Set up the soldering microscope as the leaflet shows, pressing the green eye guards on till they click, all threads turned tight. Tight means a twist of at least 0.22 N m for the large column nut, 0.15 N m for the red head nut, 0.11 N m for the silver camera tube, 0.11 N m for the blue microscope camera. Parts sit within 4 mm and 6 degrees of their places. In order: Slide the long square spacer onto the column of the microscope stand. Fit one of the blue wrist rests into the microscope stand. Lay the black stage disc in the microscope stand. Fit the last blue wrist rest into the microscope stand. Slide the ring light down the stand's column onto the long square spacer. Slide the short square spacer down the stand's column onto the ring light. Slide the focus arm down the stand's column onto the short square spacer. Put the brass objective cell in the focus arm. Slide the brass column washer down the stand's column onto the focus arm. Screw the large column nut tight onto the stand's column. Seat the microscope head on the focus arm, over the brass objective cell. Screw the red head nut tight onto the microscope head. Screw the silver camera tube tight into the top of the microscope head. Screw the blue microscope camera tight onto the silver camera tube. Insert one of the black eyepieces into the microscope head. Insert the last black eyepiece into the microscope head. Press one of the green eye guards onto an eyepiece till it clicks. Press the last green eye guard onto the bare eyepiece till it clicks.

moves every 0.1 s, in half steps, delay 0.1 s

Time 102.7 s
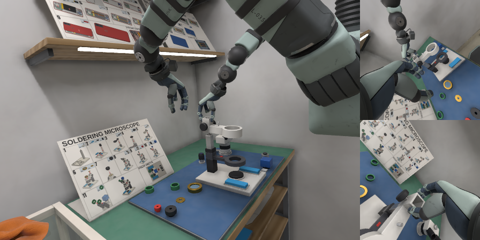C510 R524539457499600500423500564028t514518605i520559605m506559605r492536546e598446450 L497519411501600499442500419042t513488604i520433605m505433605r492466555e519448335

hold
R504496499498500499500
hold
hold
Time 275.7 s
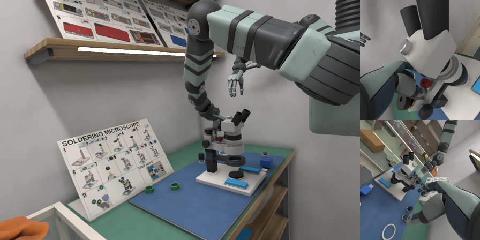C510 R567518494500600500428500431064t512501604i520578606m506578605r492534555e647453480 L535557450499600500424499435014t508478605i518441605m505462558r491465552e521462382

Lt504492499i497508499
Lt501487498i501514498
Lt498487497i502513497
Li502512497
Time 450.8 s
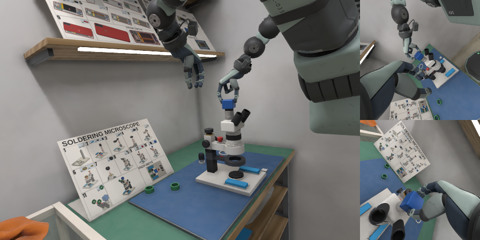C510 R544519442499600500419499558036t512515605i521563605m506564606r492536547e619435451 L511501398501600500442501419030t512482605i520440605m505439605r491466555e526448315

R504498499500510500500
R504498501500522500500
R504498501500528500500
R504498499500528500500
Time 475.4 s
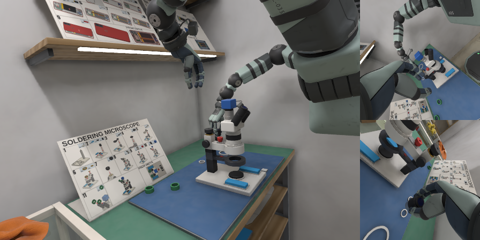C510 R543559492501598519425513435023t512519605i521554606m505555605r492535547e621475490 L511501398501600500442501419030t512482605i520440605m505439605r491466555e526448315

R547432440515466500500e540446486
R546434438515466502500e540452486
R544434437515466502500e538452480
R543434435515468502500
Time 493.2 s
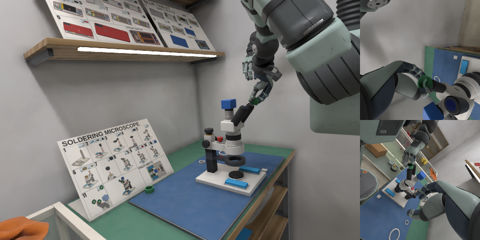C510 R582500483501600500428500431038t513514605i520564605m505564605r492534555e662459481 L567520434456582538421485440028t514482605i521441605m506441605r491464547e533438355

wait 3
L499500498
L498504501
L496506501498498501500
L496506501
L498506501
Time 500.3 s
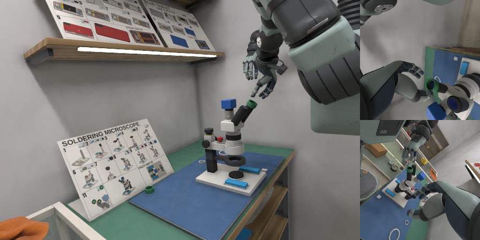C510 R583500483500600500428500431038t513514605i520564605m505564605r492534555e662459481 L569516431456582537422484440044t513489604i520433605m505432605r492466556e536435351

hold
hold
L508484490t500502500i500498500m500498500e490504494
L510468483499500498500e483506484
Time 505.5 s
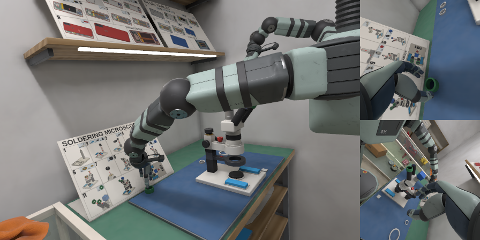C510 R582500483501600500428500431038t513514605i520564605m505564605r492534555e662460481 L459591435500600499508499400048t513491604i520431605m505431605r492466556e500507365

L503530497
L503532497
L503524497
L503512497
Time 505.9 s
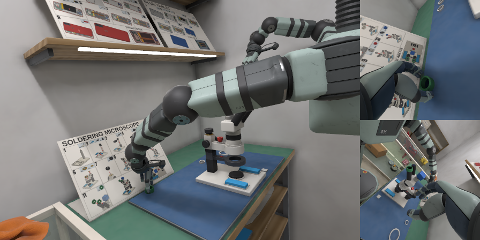C510 R582500483501600500428500431038t513514605i520564605m505564605r492534555e662460481 L459597435500600499507499400048t513491604i520431605m505431605r492466556e501512367

hold
hold
L501498498t500497500i500502500m500502500
Lt500494500i500505500m500505500
hold
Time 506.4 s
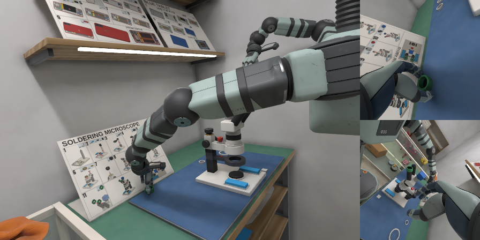C510 R582500483501600500428500431038t513514605i520564605m505564605r492534555e662460481 L459598435500600499507499400043t513488604i520433605m505433605r492466556e501512367

Lt500495500i500505500m500505500
Lt500496500i500505500m500505500
Lt500496500m500505500
Lt500496500i500504500m500505500
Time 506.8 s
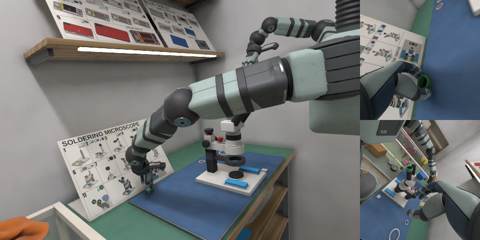C510 R582500483501600500428500431038t513514605i520564605m505564605r492534555e662460481 L459598435500600499507499400032t513483605i520439605m505439605r492466556e501512367

Lt500501500i500499500m500501500
Lt500492499i499503500m500503499r500500499
Lt501484496i499506499m500506498r500500497
L501496498t502478494i499510498m500509497
L501486498m500510497
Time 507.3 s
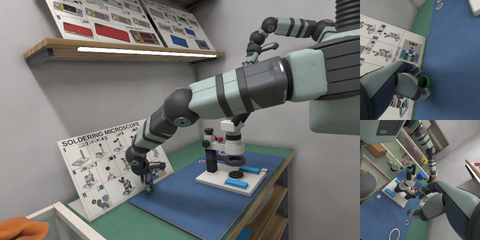C510 R582500483501600500428500431038t513514605i520564605m505564605r492534555e662460481 L459598435500600499507499400029t513481604i520439605m505439605r492466553e501512367

L503470497500502500500t502480494i499512497m500512496r500500498
L513452488499508502500r500500498e488464476
L527436476495516505500r500500498
L542426464494526508500
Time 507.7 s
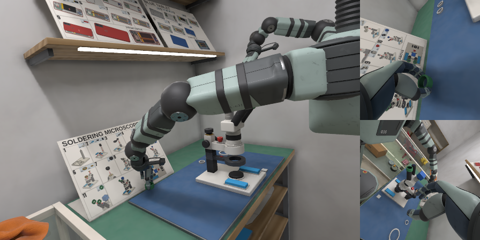C510 R582500483501600500428500431038t513514605i520564605m505564605r492534555e662460481 L461590434499600498503498400029t513481604i521440605m506440605r492466551e499503361

L557422456492532508500r500500498
L567424454490536509500
L569426455490536511500
L572426459493536512500r500499498
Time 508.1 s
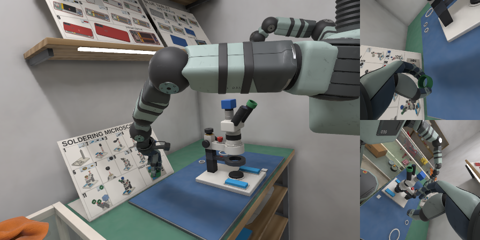C510 R582500483501600500428500431038t513514605i520564605m505564605r492534555e662460481 L474572424490599493477491403029t513481604i521440605m506440605r492466549e498485350

L575426462493536512500
L575428464493536512500e517444463
L578428465495536512500
L579430469495536512500r500499499
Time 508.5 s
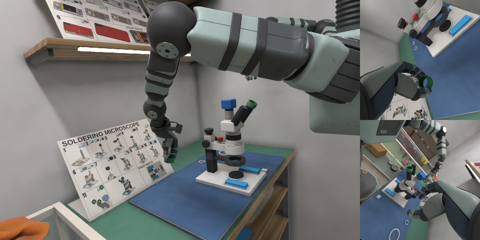C510 R582500483501600500428500431038t513514605i520564605m505564605r492534555e662460481 L488559417480598493456485412029t513481604i521440605m506440605r492465548e502472339

L580430473495536514500
L583432476497534513500
L584434480499534513500
L585434484499536513500
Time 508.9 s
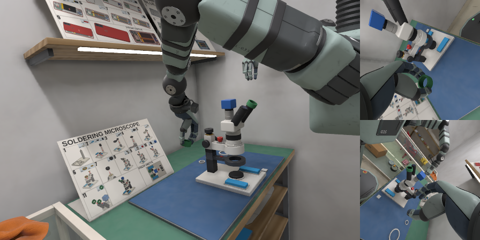C510 R582500483501600500428500431038t513514605i520564605m505564605r492534555e662459481 L505544412469595498436478426029t513481604i521440605m506440605r492464547e508461333

L585436486500536515500
L589438491502536514500
L590442495501534512500
L591444499503534512500e530466505
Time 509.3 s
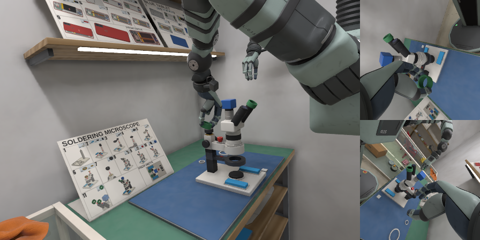C510 R582500483501600500428500431038t513514605i520564605m505564605r492534555e662459481 L526528411459591510420470448029t513481604i521440605m506440605r492464547e516451331

L592448505505536513500
L594456511505536513500
L596464519505536511500
L590478528507534511500
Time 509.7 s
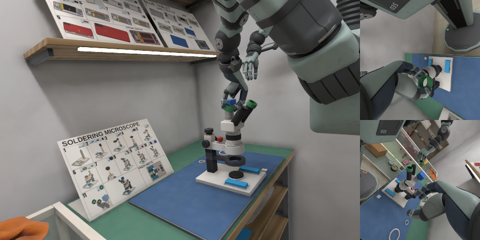C510 R582500483501600500428500431038t513514605i520564605m505564605r492534555e662459481 L546518414455586525412463469029t513481604i521440605m506440605r492464547e524443335

L579492535506530509500
L550510533506522507500
L519520524505512503500
L503516512
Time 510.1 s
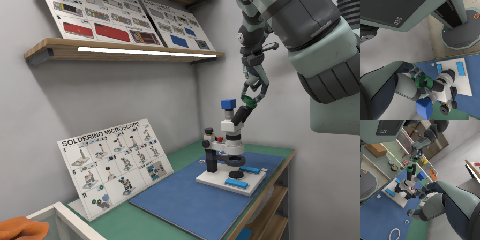C510 R583500483501600500428500431038t513514605i520564605m505564605r492534555e662459481 L557519422455582536411459482029t513481604i521440605m506440605r492464547e528439345

hold
hold
hold
hold
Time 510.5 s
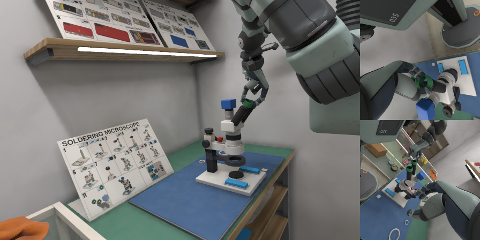C510 R582500483501600500428500431038t513514605i520564605m505564605r492534555e662459481 L557520422456582536410459482029t513481604i521440605m506440605r492464547e528439346

hold
hold
L497500497
hold
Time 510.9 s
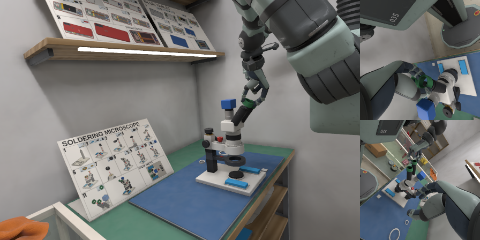C510 R582500483501600500428500431038t513514605i520564605m505564605r492534555e662459481 L557520422456582536410459482029t513481604i521440605m506440605r492464547e528439346

hold
hold
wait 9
L499500498
L498504499
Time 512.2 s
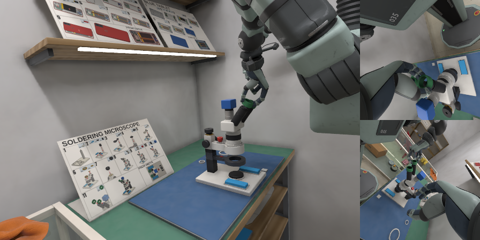C510 R582500483501600500428500431038t513514605i520564605m505564605r492534555e662459481 L557520422456582536410459482029t513481604i521440605m506440605r492464547e528439346

L496506501498500499500
L496506501
L496504501
L496504501
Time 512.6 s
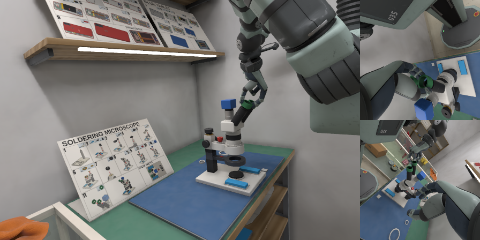C510 R582500483501600500428500431038t513514605i520564605m505564605r492534555e662459481 L556521423456583535410460483029t513481604i521440605m506440605r492464547e527440348

L496506499
L496506499
L498506499
L499502498
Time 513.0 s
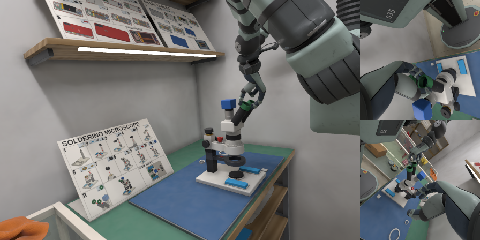C510 R582500483501600500428500431038t513514605i520564605m505564605r492534555e662459481 L555523424456583535410460483028t513481604i521440605m506440605r492464547e527440349

hold
hold
Lt502484496i498508498m499508497
Lt501495499i499503499m500503499
Lt500501500i501500500m500499500
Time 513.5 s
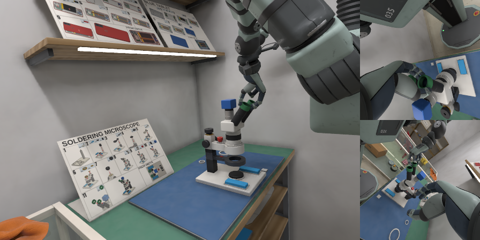C510 R582500483501600500428500431038t513514605i520564605m505564605r492534555e662459481 L555523424456583535410460483029t513482604i520440605m505440605r492464547e527440349

Li501499500
Lm500499500
Lt499500500i500499500m500499500
Lt500502500i500497500m500497500
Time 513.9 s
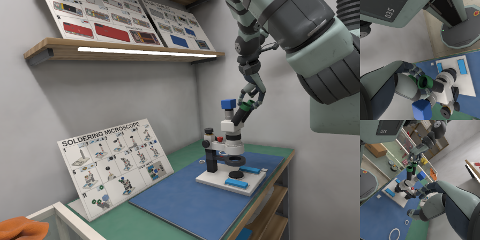C510 R582500483501600500428500431038t513514605i520564605m505564605r492534555e662459481 L555523424456583535410460483033t513484604i521438605m506439605r492464547e527440349

Lt500505500i499494500m500494500r500501502
Lt500505500i499496500m500496500r500502505
Lt500503500r500502505
Lr500501505
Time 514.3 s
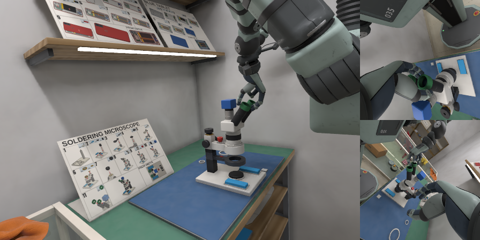C510 R582500483501600500428500431038t513514605i520564605m505564605r492534555e662459481 L555523424456583535410460483042t513488604i520434605m506434605r492466550e527440349

L504492493r500500504
L508486490
L510484489r500500502
L510486489
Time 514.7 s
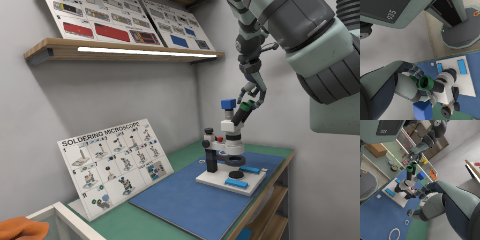C510 R582500483501600500428500431038t513514605i520564605m505564605r492534555e662459481 L556521422456583535410460483042t513489604i520434605m506434605r492466555e528440347

L506490492
hold
hold
hold
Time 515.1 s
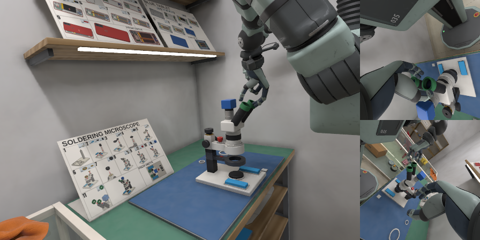C510 R582500483501600500428500431038t513514605i520564605m505564605r492534555e662459481 L557520422456583535410460483042t513489604i520434605m506434605r492466555e528439346

Lt500496500i500503500m500503500
Lt500493500i500507500m500507500
Lt500490500i500510500m500510500
Lt500489500i500510500m500510500
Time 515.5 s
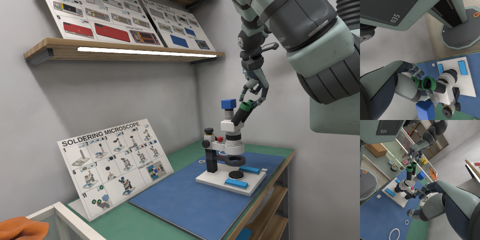C510 R582500483501600500428500431038t513514605i520564605m505564605r492534555e662459481 L557520422456583535410460483033t513484604i520438605m506438605r492466555e528439346

Lt500495499i499501500m500502499
Lt500502500i499500500m500501500
Lt499500500i500502500m500502500
Lt500498500i500504500
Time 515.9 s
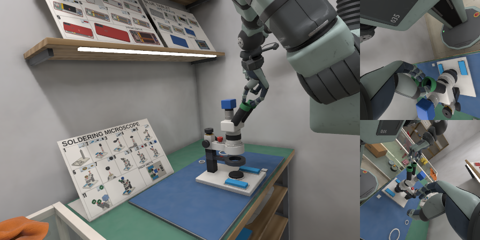C510 R582500483501600500428500431038t513514605i520564605m505564605r492534555e662459481 L557520422456583535410460483022t513479604i520444605m506445605r492466555e528439346

Lt500496500
Lt500494499m500503499
Lt501487497i499505499m499506498r500500498
Lt500500501i501500500m500500501r500499500
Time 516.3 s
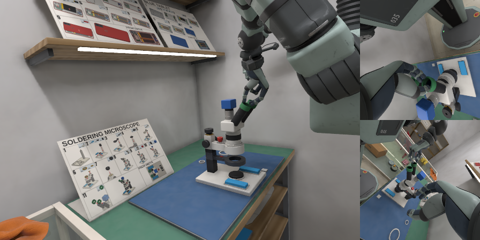C510 R582500483501600500428500431038t513514605i520564605m505564605r492534555e662459481 L557520422456583535410460483014t513473604i520447605m506448604r492466555e528439346

Lt500498500i500502500m500501500
Lt499506501i501498500m500497501r500500501
hold
Lt500503501
Li500499501
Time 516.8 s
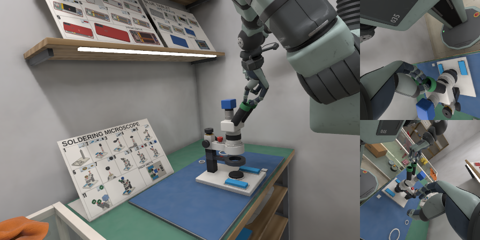C510 R582500483501600500428500431038t513514605i520564605m505564605r492534555e662459481 L557520422456583535410460483014t512474604i520447605m505447605r492466555e528439346

L499502498
L496506501
L494510502
L492512502
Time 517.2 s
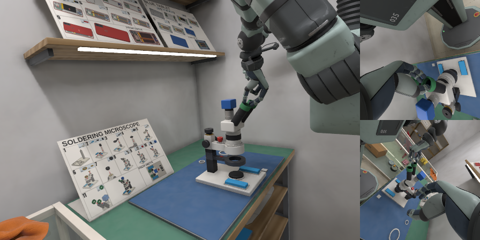C510 R583500483500600500428500431038t513514605i520564605m505564605r492534555e662459481 L557520422456582536410460483015t513475605i520447606m505447605r492466555e528439347

L489516505
L487518507
L486520508i500499500
L484522508
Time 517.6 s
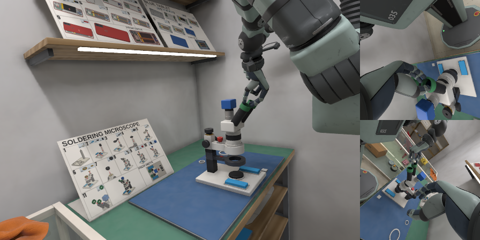C510 R583500482500600500428500431038t513514605i520564605m505564605r492534555e662459481 L557521422456582536410459483015t513476605i520448605m505448604r492466555e528440348

L482522509
L482522509t500497499m501498501
hold
Lt500497500m500499501
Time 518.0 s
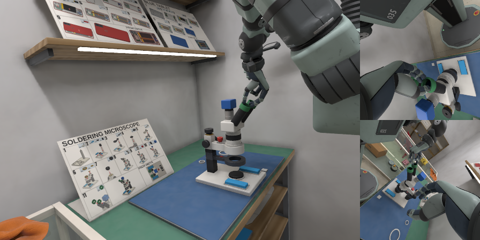C510 R583500482500600500428500431038t513514605i520564605m505564605r492534555e662459481 L557521422455582536411459482016t512477604i520448605m505448605r492466555e528440348

L482522509
Lt501490498i500503499m500503499r500500499
Lt502482495i499507498m500507497r500500497
L495500503t502485496i499505499m500505498r500500498
L499494498t501497499i500494501m500494501r500500499
L509484494t500518503i501483502m500483503r500500502
